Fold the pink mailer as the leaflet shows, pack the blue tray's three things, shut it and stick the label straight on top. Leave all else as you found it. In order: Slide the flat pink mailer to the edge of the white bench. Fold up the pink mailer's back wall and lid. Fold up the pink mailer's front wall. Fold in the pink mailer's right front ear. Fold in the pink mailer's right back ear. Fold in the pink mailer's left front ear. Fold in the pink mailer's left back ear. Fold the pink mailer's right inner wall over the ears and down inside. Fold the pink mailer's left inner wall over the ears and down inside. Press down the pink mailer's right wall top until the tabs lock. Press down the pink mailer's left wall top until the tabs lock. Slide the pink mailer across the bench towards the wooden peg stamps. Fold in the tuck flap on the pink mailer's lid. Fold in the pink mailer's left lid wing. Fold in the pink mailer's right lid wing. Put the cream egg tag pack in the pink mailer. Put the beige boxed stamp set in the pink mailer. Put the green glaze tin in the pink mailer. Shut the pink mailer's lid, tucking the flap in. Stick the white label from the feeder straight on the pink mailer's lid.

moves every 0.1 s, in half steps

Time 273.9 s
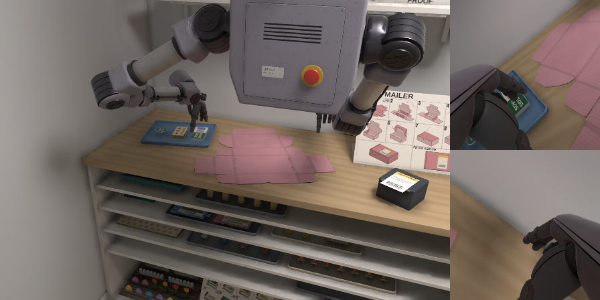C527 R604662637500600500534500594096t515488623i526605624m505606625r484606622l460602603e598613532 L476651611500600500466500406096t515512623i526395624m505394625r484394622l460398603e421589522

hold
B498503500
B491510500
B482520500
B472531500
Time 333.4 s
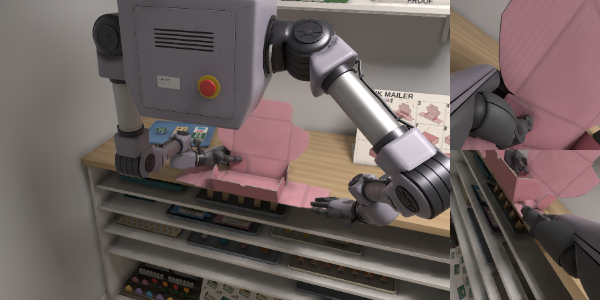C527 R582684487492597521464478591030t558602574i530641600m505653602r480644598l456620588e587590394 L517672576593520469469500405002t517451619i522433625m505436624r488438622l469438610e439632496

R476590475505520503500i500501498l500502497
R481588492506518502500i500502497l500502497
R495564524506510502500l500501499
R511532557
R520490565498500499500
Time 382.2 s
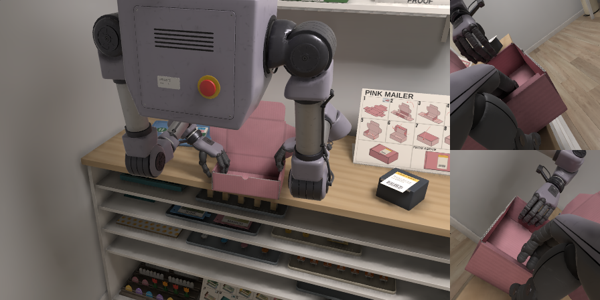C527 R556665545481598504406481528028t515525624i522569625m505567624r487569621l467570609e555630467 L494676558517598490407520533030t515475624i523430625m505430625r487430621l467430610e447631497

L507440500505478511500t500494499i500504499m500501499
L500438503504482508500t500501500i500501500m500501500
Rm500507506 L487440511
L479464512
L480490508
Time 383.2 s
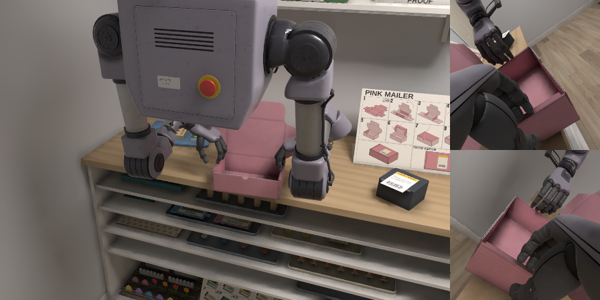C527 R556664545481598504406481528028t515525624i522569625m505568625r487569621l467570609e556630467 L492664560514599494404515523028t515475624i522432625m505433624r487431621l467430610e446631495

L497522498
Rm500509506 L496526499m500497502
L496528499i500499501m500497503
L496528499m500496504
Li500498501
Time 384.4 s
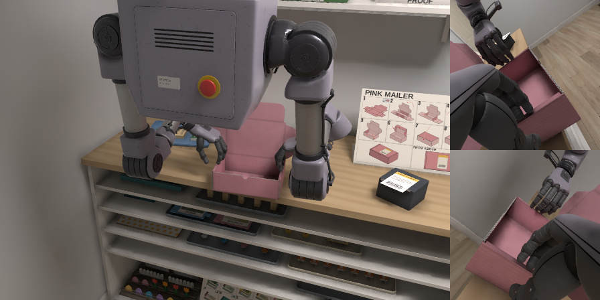C527 R556664545482598504406482528030t515524624i522569625m505569625r487570621l467570609e556630467 L492664560515599494404516524029t515475624i523430626m505432625r487431621l467430610e445632495

R493494500493502495500t500497500i500503500m500513505r500503500l499503500 L510492497i500499500
R483496503t500499500i500501500m500507502r500501500l500501500 L522496493i500501499
R482498504t500497500i500503500m500498497r500503500l499503500 L526504491m500501498
R482502504t501500500i500499500m500492496r500499500l500499500 L519514494m500505496
R488510504500500497500t500497500i500503500m500496496r500503500l499503500 L510536497498502499500i500501500m500505496
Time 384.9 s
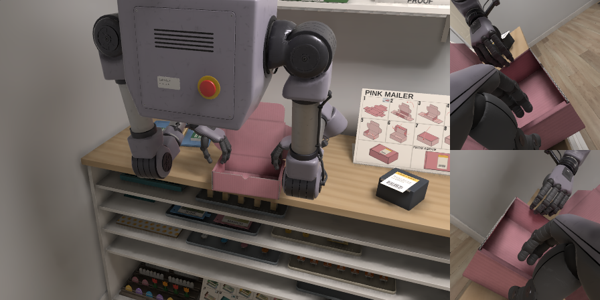C527 R553663545484599501406484530038t515522624i523572625m505576627r487573621l466573609e551630470 L496664559513599493404514523031t515475624i522431625m505428628r487431621l467430610e452631494

R492516501498498496500t500499500i500501500m500497498r500501500l500501500 L503550500497504498500t500499500m500508497l500502500
R496524502497496493500t500496500i500505500m500502499r500504500l499504500 L500538500t500496500i500504500m500507499r500504501l501505500
R496528502497496490500t500499500i500501500m500500499r500501500l500501500 Ll501505500
R498534503496496488500t500496500i500504500m500504500r500504500l499504500 Lt500496500i500504500m500505500r500504500l501505500
R495540504494494484500t500499500i500501500m500501500r500501500l500501500 Lt500496500i500504500m500505500r501506500l501506500
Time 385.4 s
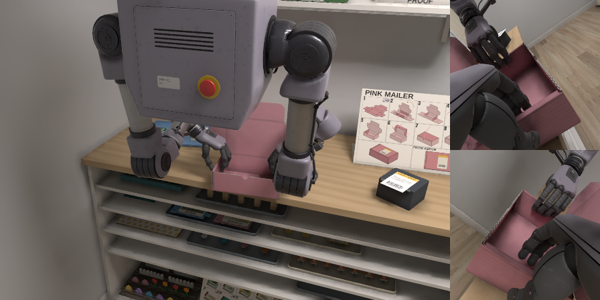C527 R552669546490600498404491527042t515519624i523575626m505575625r487576621l466576609e546630472 L496671559514599492404515524021t515472624i522435625m505437625r488435622l468436610e451631494

R496550509492492480500t500495500i500504500m500504500r500504500l499504500 Li500504500m500505500r501506500l501506500
R496554509493490478500t500493500i501506500m500506500r499506500l499506500 Lt500497500i500504500m500505500l501506500
R498546506496492485500t500493500i501506500m500507500r499507500 L500502500t500496500i500504500m500505500r501506500l501506500
R499532502l499504500 Li500504500m500505500r501506500l501506500
R500516500i500502500 Lt500496500i500504500m500505500r501506500l500502500
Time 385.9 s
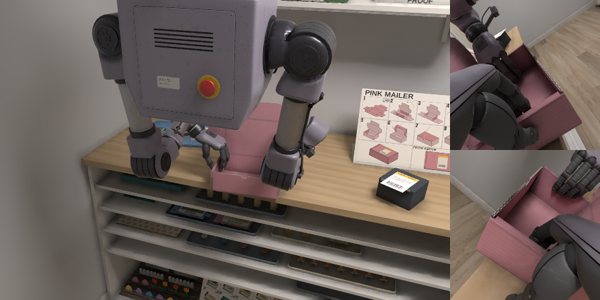C527 R552681547504600493402505521057t515511624i524583626m505583625r486583621l464583610e539628478 L496671559514599492404515524010t515467624i522441625m505445626r488444622l470444610e451631494

Lt500501500i500504500m500500499r500506499
Li500504500m500499499r500502499
Li500504500
Li500505500
Lt501490498i500503499m500501500l500502499
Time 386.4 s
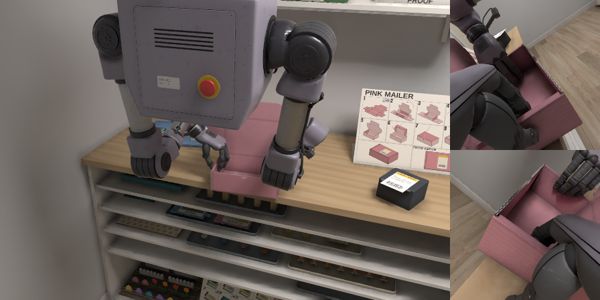C527 R552681547504600494402505521058t515510624i524583626m505584625r486584621l464584610e539628478 L496671559514599492404515524009t515469625i521446626m505445625r489446622l470445610e451631494

L499502502t503473490i499511494m500506497r500503499l500503499
Rm500500501 Lt505460480i499519490m500510495r500505498l500503499
Lt506458476i498522488m500511494r501507497l500503499
hold
Li498523488l500504499
Lt506460477m500511494l500503499
hold
R500504497 L497500500
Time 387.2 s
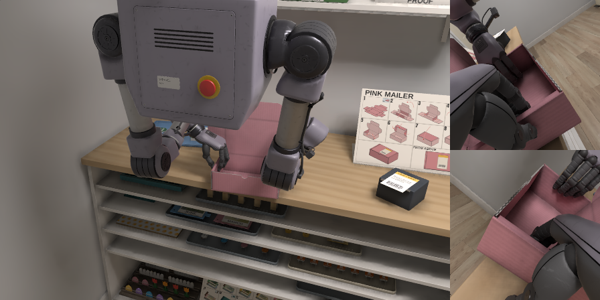C527 R552681547504600494402505522058t515510624i524583626m505583625r486584621l464584610e539628478 L496671559514599492404515525003t515465623i521446625m505446624r489446622l470445609e451631494

R501506506500502500500m500502501 L497500510500500500500
R502506521500504500500 L501500530500502500500
R504504542500506500500 L505500555500504500500
R508504562498508499500 L508500579500506500500
R507504573498510499500 L510500593500508500500
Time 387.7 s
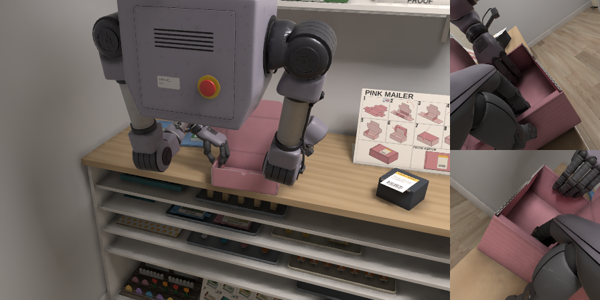C527 R553681555503600494403504525058t515510624i524583626m505583625r486584621l464584610e541627484 L497671568513599491405515529003t515464623i521446625m505446624r489446622l470445609e451630505

R508504579498512499500 L512500601500508500500
R506504571500510500500 L510500590500508500500
R507504556500508500500 L508500572500506500500
R505508535498506499500 L505498545
R503514517 L503498520
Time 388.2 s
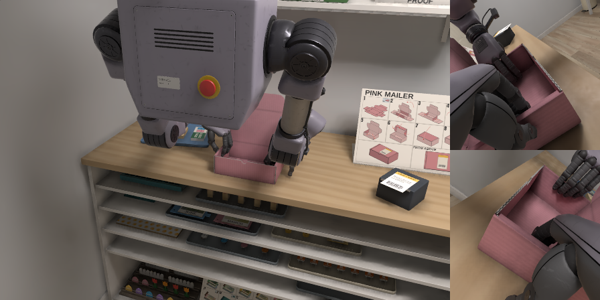C527 R554681571502600494405504532059t515510624i524583626m505584625r486584621l464584610e545621497 L499671589512599490408515535003t515464623i521446625m505446624r489446622l470445609e454623528

R499518502 L500500503
Lt506460478r501508496l500503499
R502516497
Rm500503502
R502516497498502496500
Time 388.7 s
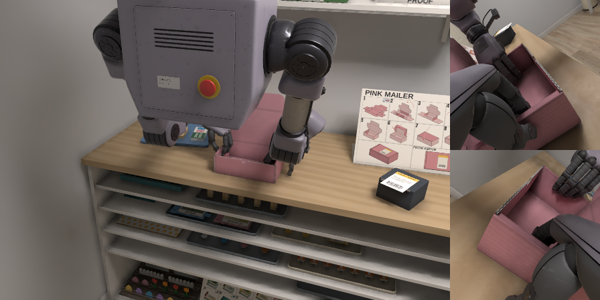C527 R554681572501600495405502532058t515510624i524583625m505582624r486584621l464584610e546620498 L500671589512599490408515535003t515465624i521446625m505446624r489446621l470445609e454622528

R502516494 Lt503478492i499512495m500506498r500504498l500501500
R501514491m500504503 Lt500499500i500501500m500501500r500500501l500500501
R500514490i500501500 Lt500501500i500499500m500499500r500499500l500499500
R500516490 L498498499
L497498500498500499500t500498499m500500499
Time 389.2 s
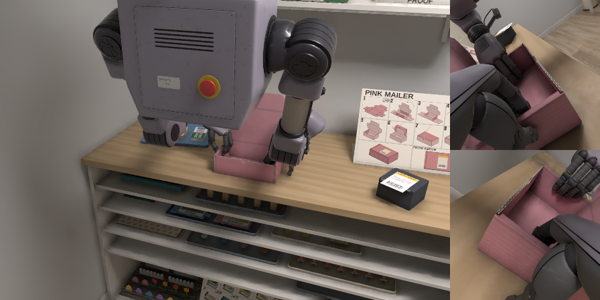C527 R554681571501600495405503532058t515510624i524584625m505583625r486584621l464584610e545621497 L500671589513599490407515535008t515468624i521445625m505445625r489445622l470444609e454623528

Rm500504503 L497496500t500498499
L496496499500500497500t500503499i500496499m500496499r500496500l499496500
Rm500505503 L497496498t500507500i501490500m500490500r499494499l499494500
L495496497498500496500t500503500i501492499m500493500r499492500l499494500
L498496496t500504501i501493501m500494501r499492500l499493500
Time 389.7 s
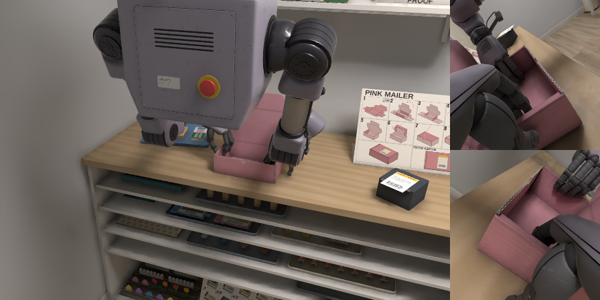C527 R554681571501600496405503532058t515510624i524584625m505583625r486584621l464584610e545621497 L499670589515598489408518535020t515472624i522437625m505437624r488439621l469438609e452623528

L497494498498500496500m500497501l499494500
L498492496498502496500t500505501i501494501m500494501r499493500l498492500
Rm500506503 L495490497497502493500t500503500i500497500m500496500r500496500l499496500
L495490497497502493500t500505500i501495500m500494500r499494500l499495500
L495488497496502492500t500501500i500499500m500499500r500499500l500499500
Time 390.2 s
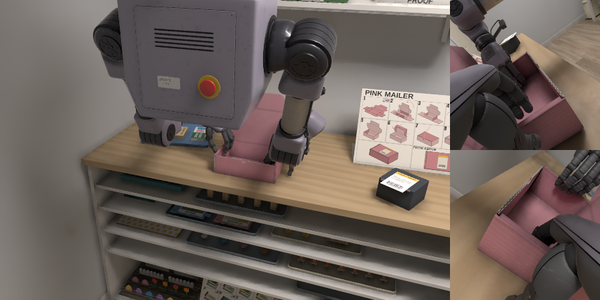C527 R554681571501600496405503532058t515510624i524584625m505583625r486584621l464584610e545621497 L499667589519597487409522535031t515476624i523430625m505430625r487430622l467429609e450623529

L495486497495502489500t500504500i500497500m500496500r500497500l499496500
L494482498495502489500t500502500m500498500l500498500
Rm500506503 L492482497496502488500t500506500i501495500m500495500r500495500l499495500
L494478498495502487500t500502500i500498500m500498500r500498500l500499500
L491476499492500484500t500504500i500496500m500496500r500496500l499496500
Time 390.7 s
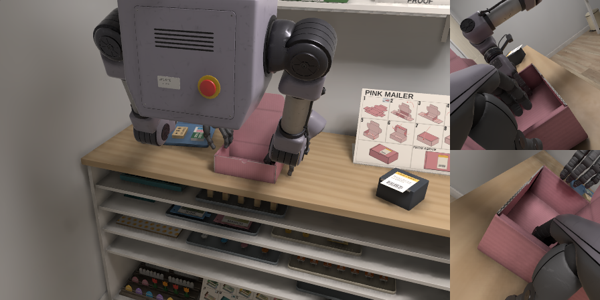C527 R554681571501600496405502532058t515510624i524584625m505583625r486584621l464584610e545621497 L498662588528594483413533536041t515482624i523425626m505425625r487425622l466425609e445622531

Rm500507503 L483462510488494479500t500502500i500498500m500498500r500498500l500498500
L465440522479484468500t500505500i500495500m500495500r500495500l499495500
L452418537470472459500t500502500i500498500m500498500r500498500l500498500
Rm500506503 L446404545462464453500t500505500i500496500m500496500r500496500l499496500
L463408549460464452500t500502500i500498500m500499500r500498500l500499500
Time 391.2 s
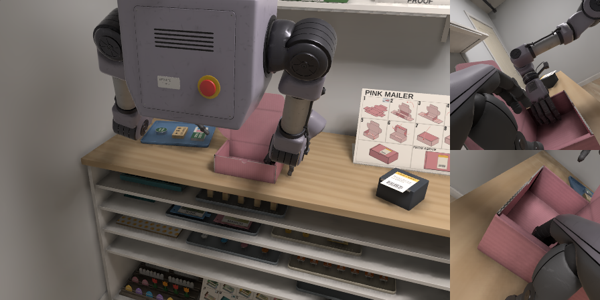C527 R554681571501600496405502532058t515510624i524584625m505583625r486584621l464584610e546621497 L491645595557577473422562512050t515486624i523421626m505421625r486421622l465420609e426619536

L489424551464466455500t500505500i500495500m500495500r500495500l499496500
L520440555468468458500t500502500i500498500m500498500r500498500l500498500
Rm500508503 L542450562471470462500t500505500i500495500m500495500r500496500l499497500
L561462556476476468500t501502500i500498500m500498500r500498500
L575478536485486480500t501505500i500495500m500495500r500495500l499495500
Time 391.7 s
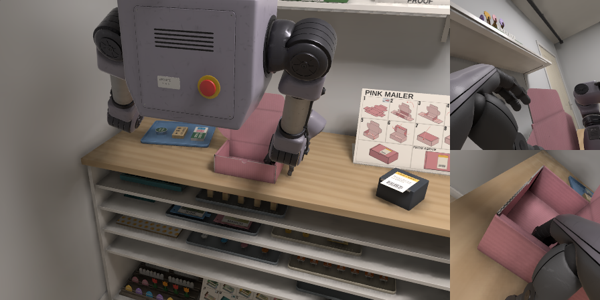C527 R554681571501600496405502532058t515510624i524584625m505583625r486584621l464584610e545621497 L497628610586544475450583475061t515491625i524415626m505415625r486415622l464416609e425615541

Rm500508503 L581494511495492489500t500502500i500498500m500498500r500498500l499497500
L573502490505498493500t500503500i500497500m500497500r500497500l500498500
L555506478520502492500t500501500i500499500m500499500r500499500
L530504475538506488500
L510504475549508483500
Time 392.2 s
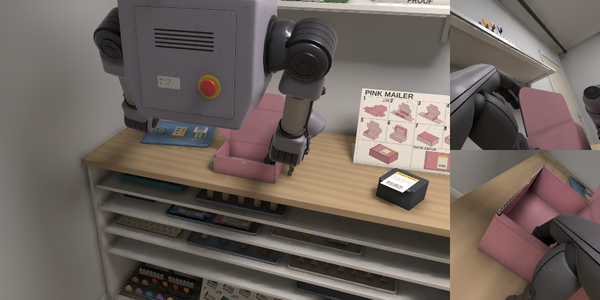C527 R554681571501600496405503532059t515510624i524584625m505584625r486584621l464584610e546621497 L513627609590538480458589484067t516494625i524412626m505412625r486412622l463412609e437616542

L501506478550510481500
L497510480547512482500t498500500
Rm500509502 L495516479546512484500l500499500
L495520479546512486500t496500500i500501500r500501500l500501500
L495526479548510487500t496491500i500506501m500503500l501503500
